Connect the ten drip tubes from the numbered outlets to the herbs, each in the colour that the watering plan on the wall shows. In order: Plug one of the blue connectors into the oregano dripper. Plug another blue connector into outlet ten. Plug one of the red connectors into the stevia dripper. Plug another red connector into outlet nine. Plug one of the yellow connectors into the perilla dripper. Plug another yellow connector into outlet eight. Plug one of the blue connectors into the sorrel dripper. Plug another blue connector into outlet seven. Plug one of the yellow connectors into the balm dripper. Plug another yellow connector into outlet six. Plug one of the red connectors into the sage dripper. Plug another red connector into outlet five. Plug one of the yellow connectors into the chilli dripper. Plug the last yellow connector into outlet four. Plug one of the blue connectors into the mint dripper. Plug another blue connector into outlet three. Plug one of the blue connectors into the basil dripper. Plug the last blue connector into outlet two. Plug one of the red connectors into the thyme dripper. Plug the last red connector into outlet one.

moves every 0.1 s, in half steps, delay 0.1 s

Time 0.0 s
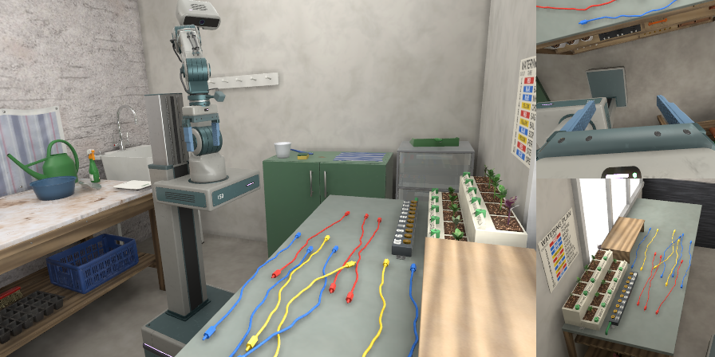C513 R448537521501600500448500415110e426445600

hold
B505500502
B516500507
B532500514
B546501520
B555501524
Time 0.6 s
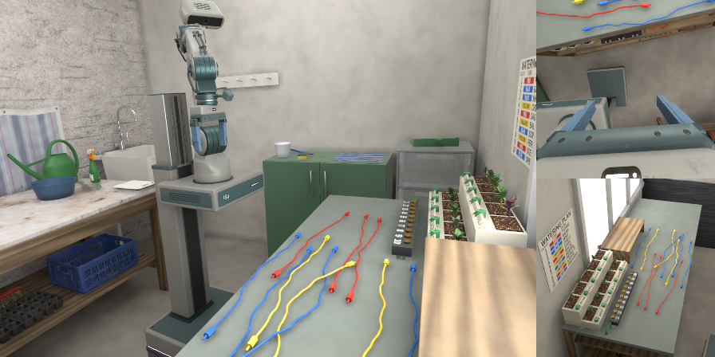C513 R457537518501600499450500413110e431445597

B559501526
B557501524
B551501522
B539501517
B524501510
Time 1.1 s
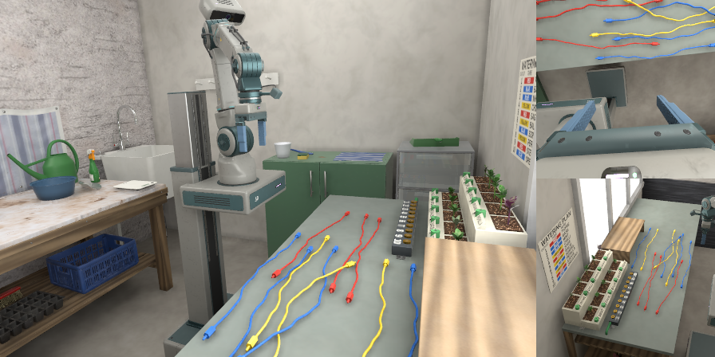C513 R490538507501600500457500409110e457445584

hold
hold
hold
hold
hold
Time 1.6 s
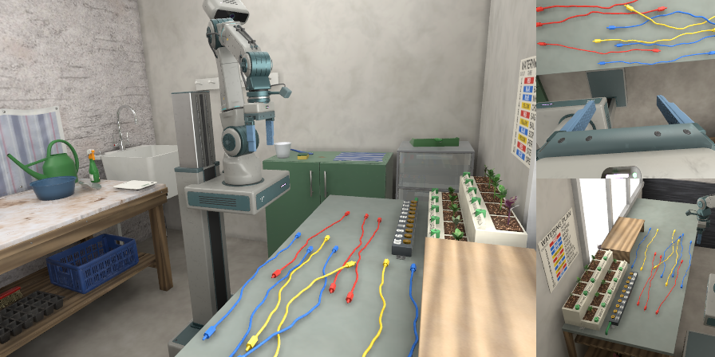C513 R494537506501600500458500409110e463445582

hold
R512522506502508504460 B500500500
R524544510504516506460
R528552512506526510460
R524548512506532512460
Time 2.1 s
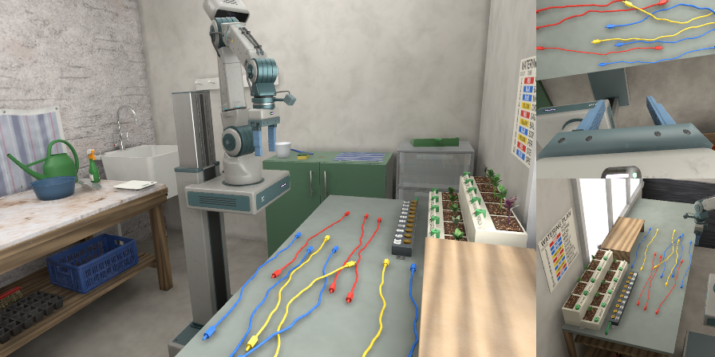C513 R497543507498600502451501413065e466445579

R524546510508536514460
R526546510510536514488
R526546510512536512500
R524546510512536512500
R522546510512536510500
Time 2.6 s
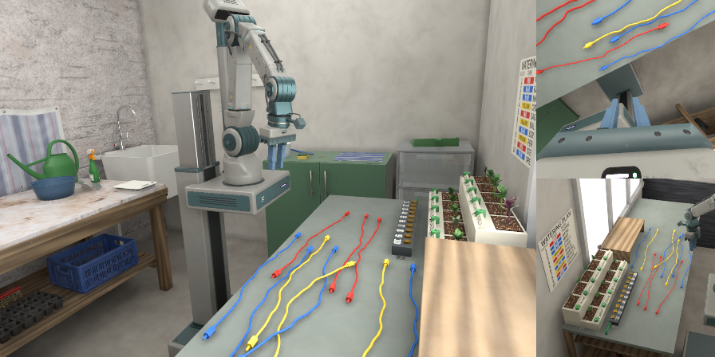C513 R504556510488598513426500433024e480446569

R524546510512536510500
R522544512512536508500
R522544512514536508500
R520546510514536506500
R520548510516536506500
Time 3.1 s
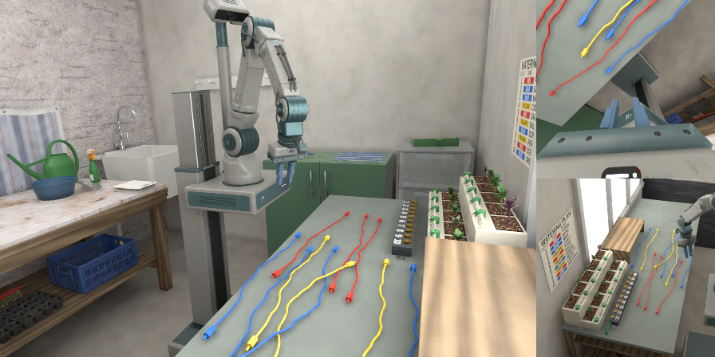C513 R510568513487595529408500460024e494451557

R520548510516536504500
R518548508516536504500
R514550508516538502500
R510552508516536502500
R508552508516536500500
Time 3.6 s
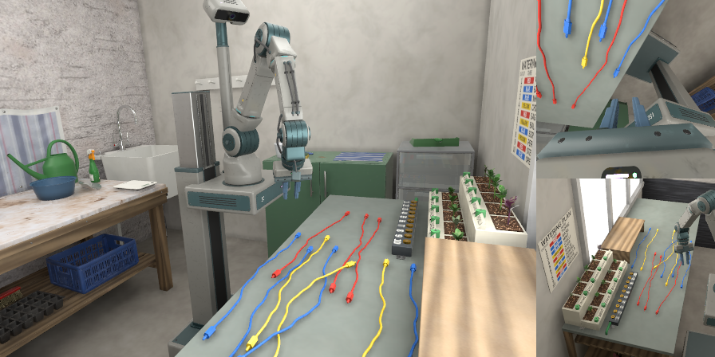C513 R515581515496589546400500492024e506459544

R508550506516536500500
R506550506516536498500
R502552506514536498500
R500554506514536496500
R502556504514536496500
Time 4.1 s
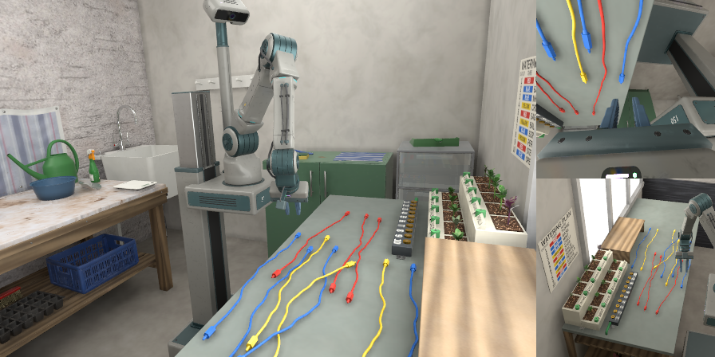C513 R516595516514581556403500524024e510470529

R502556504512528496500
R502554504508516496500
R500534502502508498500
hold
R500500502
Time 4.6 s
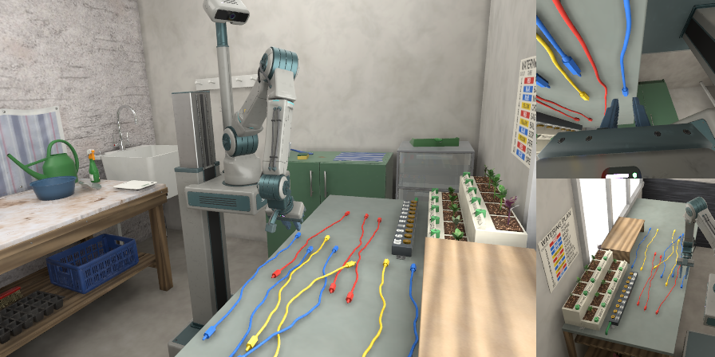C513 R516607517526577559409500541024e510481516

hold
R502502504
R508512518
R514522536
R516532538
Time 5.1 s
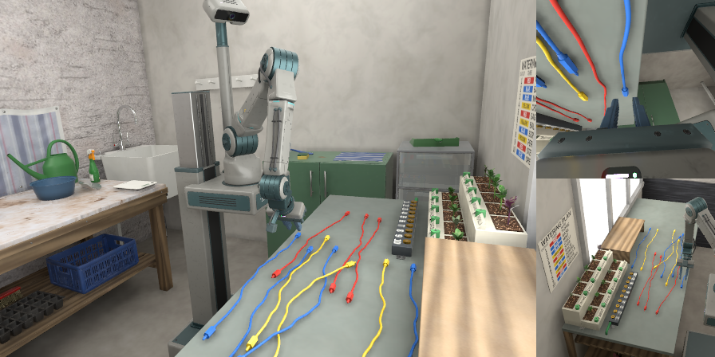C513 R517608519526577558409500541024e510481517

R512534528
R506532514
R502524504
R500512500
hold
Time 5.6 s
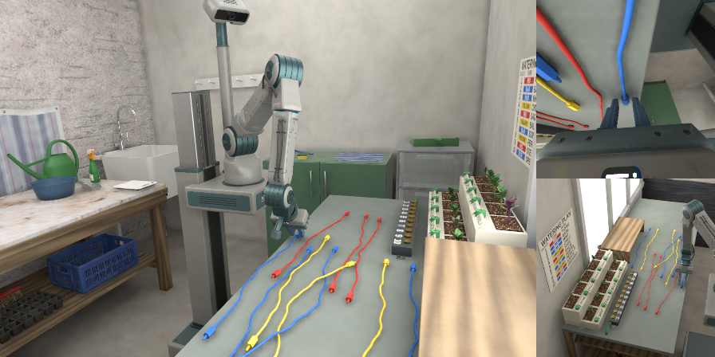C513 R520616524526577559409500541024e513486514

hold
R500500500500500500476
hold
hold
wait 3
R500468500500498500500
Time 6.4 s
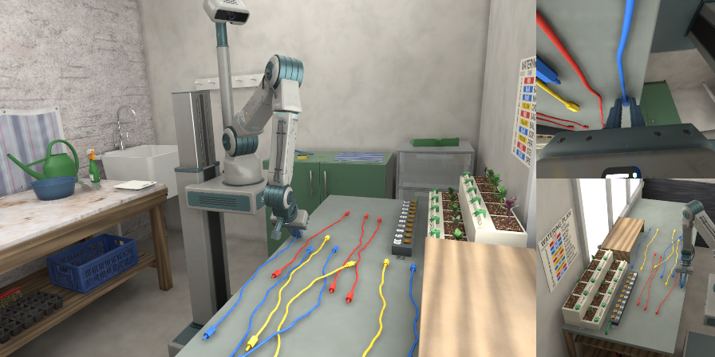C513 R520616525526577559409500541013e513486513

R504434502498496502500
R518412510490490504500
R538412520484484506500
R562430531478478508500
R578452539474476508500
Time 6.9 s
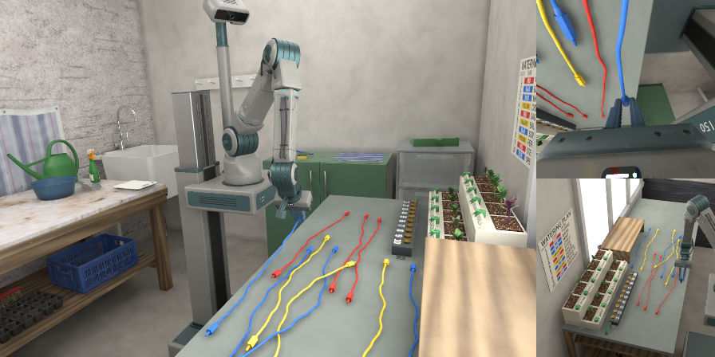C513 R523600526521581555406500535013e512471528

R590472545472474508500
R594480545470474506500
R596484547470472502500
R596484547470472502500
R596486547470474500500
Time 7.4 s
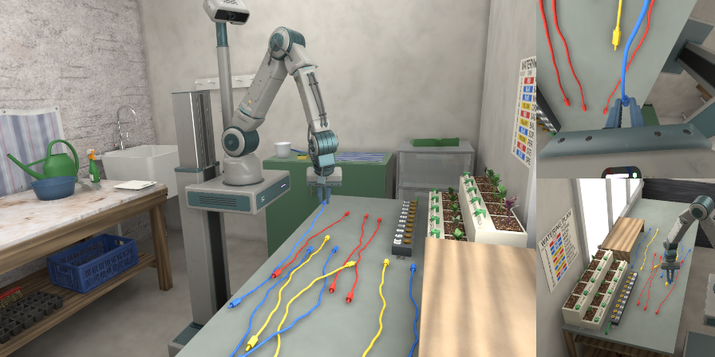C513 R547591538504593536401500512013e518461554

R596486547470474500500
R596486547470474498500
R596484547470474496500
R598482545470474494500e527512584
R596478535470472494500e525516580
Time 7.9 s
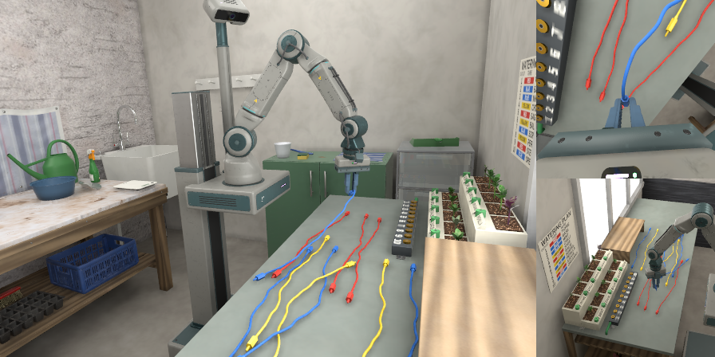C513 R572588550499600510401500489013e525461574

R592470507470472492500
R582460473470474490500
R559452437472474488500
R539450418472474488500
R535454410472474486500
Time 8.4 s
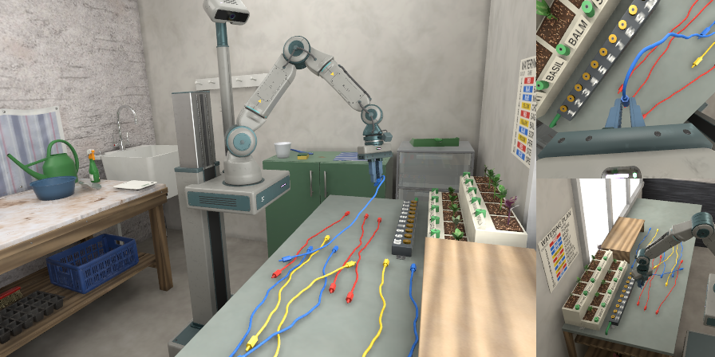C513 R594579549506598484406500465013e529464587

R541460412472472486500
R555468415474472486500
R569476421474474484500
R579484431476474480500
R587490439476472480500
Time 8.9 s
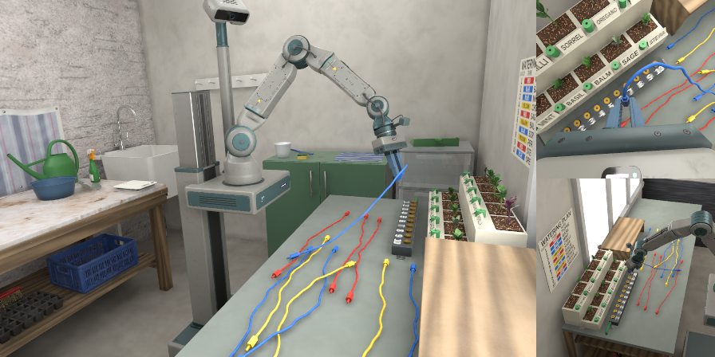C513 R606569526524590464417500444013e530465584

R589492441478472478500
R591494441478474478500
R589494441480474476500
R591496441482474476500
R591506439484476478500
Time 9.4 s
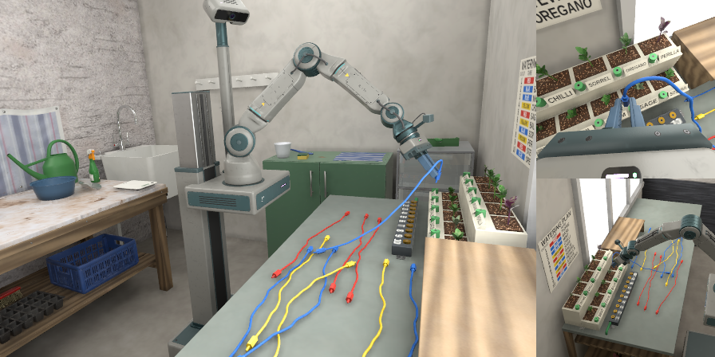C513 R629566510549575456433500426013e539473576

R589520441488482482500
R570532455494490490500
R546534472498496494500
R522522488
hold
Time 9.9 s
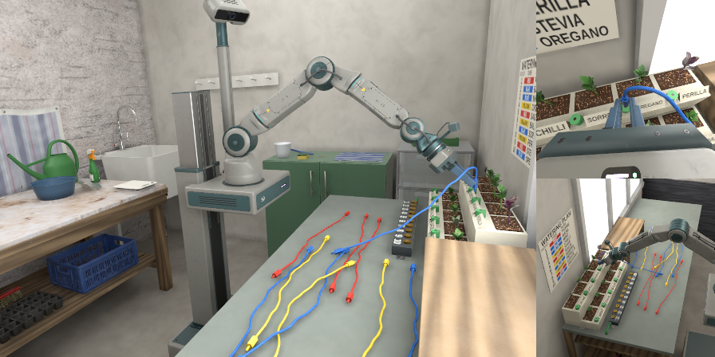C513 R648571497563564457444500417013e548486561

hold
R498500500
hold
hold
hold
R498504502
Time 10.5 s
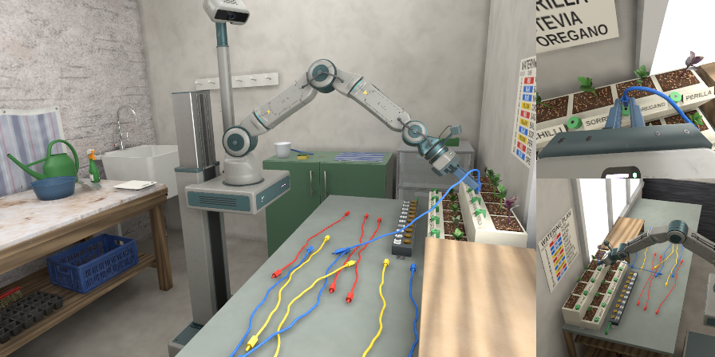C513 R649573497564564457444500417013e548488561

R498510504
R498514504
R500518502
R500522500500500502500
R500524500
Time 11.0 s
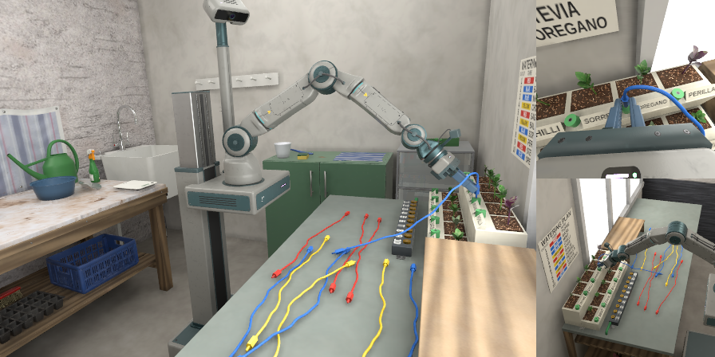C513 R649576497563564457444500417013e549489561

R500528500502500504500
R500534500
R500530500
hold
R498510500502500504500
